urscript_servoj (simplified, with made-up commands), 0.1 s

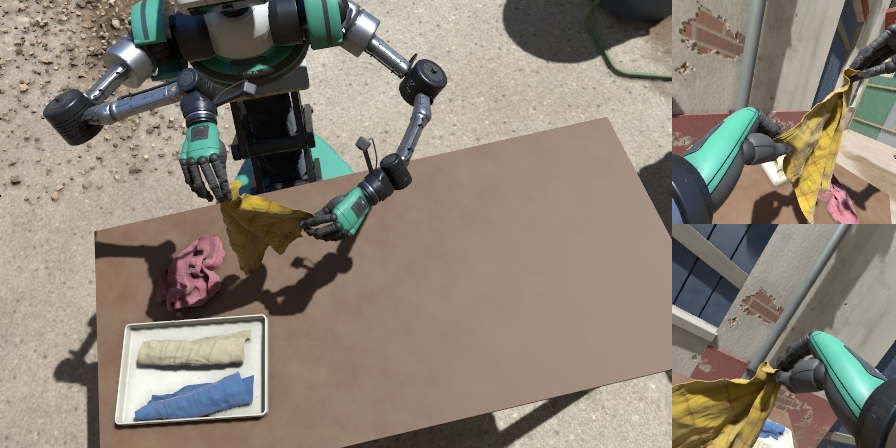R joints 110 38 -72 116 31 -85 76, 569 -52 1245, 69 6 -72, 72 -5 69, 0, tips 17 39 125, 25 52 126, 8 50 127, -13 47 122, -27 49 109. L joints 58 48 -39 93 121 -40 0, 586 90 1090, -5 -90 -44, -86 26 -43, 0, tips 14 -46 125, 22 -53 126, 4 -50 126, -13 -47 122, -28 -48 110. Torso joints 229. Base. Camera 1097 151 2154, -42 0 -91, 15 99 -7
right: servoj([1.9127, 0.6576, -1.2608, 2.0248, 0.5446, -1.4858, 1.3249])
right: rq_move(255)
right: set_thumb([0.017, 0.039, 0.125])
right: set_index([0.025, 0.052, 0.126])
right: set_middle([0.008, 0.050, 0.127])
right: set_ring([-0.013, 0.047, 0.122])
right: set_little([-0.027, 0.049, 0.109])
left: servoj([1.0082, 0.8457, -0.6802, 1.6296, 2.1131, -0.6908, -0.0087])
left: rq_move(255)
left: set_thumb([0.014, -0.046, 0.125])
left: set_index([0.022, -0.053, 0.126])
left: set_middle([0.004, -0.050, 0.126])
left: set_ring([-0.013, -0.047, 0.122])
left: set_little([-0.028, -0.048, 0.110])
set_torso([0.229])
set_base([0.000, 0.000, 0.0000])

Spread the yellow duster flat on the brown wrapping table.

right: servoj([1.8798, 0.7091, -1.2506, 2.0695, 0.5527, -1.4415, 1.3242])
right: set_thumb([0.018, 0.072, 0.110])
right: set_index([0.019, 0.036, 0.118])
right: set_middle([0.005, 0.039, 0.121])
right: set_little([-0.028, 0.049, 0.109])
left: servoj([1.0823, 0.9285, -0.7217, 1.6964, 1.9969, -0.6943, 0.0593])
left: set_thumb([0.019, -0.077, 0.110])
left: set_index([0.019, -0.032, 0.117])
left: set_middle([0.005, -0.041, 0.122])
